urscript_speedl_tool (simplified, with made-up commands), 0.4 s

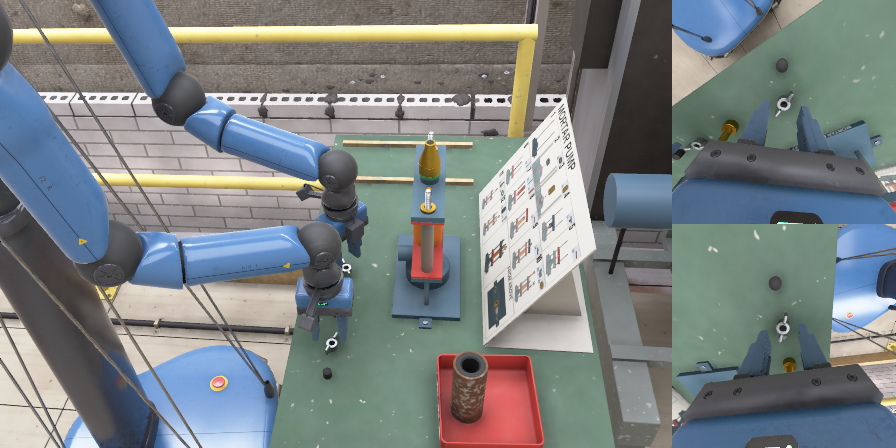R -89 1001 779, 0 100 0, -100 0 10, 40. L -59 1001 967, 0 100 0, 74 0 68, 40. Base. Camera 1048, -5 68 73, 100 8 0

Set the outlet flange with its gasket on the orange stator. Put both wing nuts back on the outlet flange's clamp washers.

right: speedl(in_tool([0.004, 0.000, 0.068, 0.00, 0.00, -0.09]), a=5)
right: rq_move(147)
left: speedl(in_tool([0.004, -0.003, 0.067, 0.00, 0.00, 0.04]), a=5)
left: rq_move(147)
set_base([0.000, 0.000, 0.000])
